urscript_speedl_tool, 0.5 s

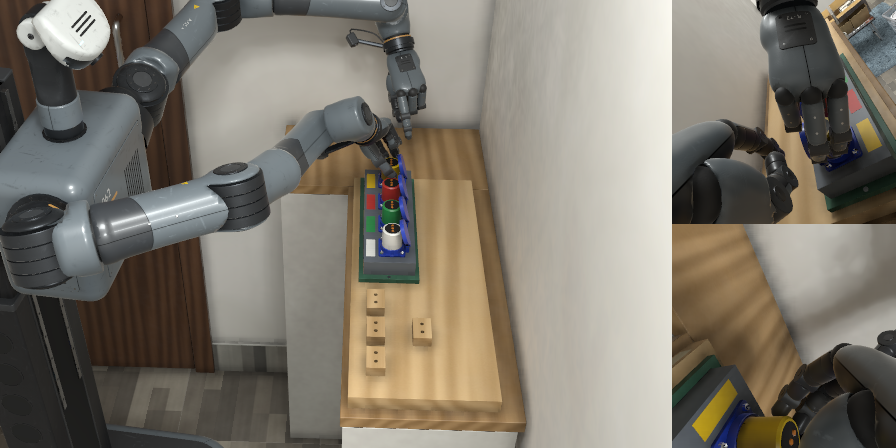R 117 1064 1488, 51 86 -1, 2 0 100, 38, tips 16 19 123, 26 74 125, 6 73 125, -14 42 57. L 150 1023 1595, 12 99 -5, -25 8 96, 0, tips 35 -77 95, 29 -110 121, 6 -40 64, -13 -38 59. Base. Camera 1175, 0 63 77, 100 -1 0

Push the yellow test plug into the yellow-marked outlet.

speedl(in_tool([-0.005, 0.000, -0.029, 0.00, 0.00, 0.00]), a=5) # right
rq_move(109) # right
set_thumb([0.000, -0.010, 0.001]) # right
set_index([0.001, 0.008, 0.000]) # right
set_middle([0.000, 0.013, 0.001]) # right
set_ring([0.001, -0.001, 0.014]) # right
speedl(in_tool([0.014, -0.001, -0.017, 0.00, -0.02, -0.09]), a=5) # left
rq_move(255) # left
set_thumb([0.000, 0.000, 0.000]) # left
set_index([0.000, 0.000, 0.000]) # left
set_middle([0.000, 0.000, 0.000]) # left
set_ring([0.000, 0.000, 0.000]) # left
set_base([0.000, 0.000, 0.000])
